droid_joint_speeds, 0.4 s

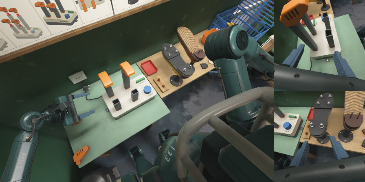R joints 127 -9 100 137 -88 -104 33, 329 -374 258, 68 34 -65, 44 -90 -1, 52. L joints 81 79 -74 108 -47 63 -91, 436 239 247, 18 -78 -60, -88 15 -46, 71. Torso joints 368. Base. Camera 169 149 797, 37 -21 -90, -45 -89 2

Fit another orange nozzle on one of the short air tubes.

[0.00, 0.00, 0.00, 0.00, 0.00, 0.00, 0.00, 0.53, 0.19, -0.01, -0.10, 0.16, -0.68, 0.72, 1.10, 0.35, 0.000, 0.000, 0.000, 0.000]
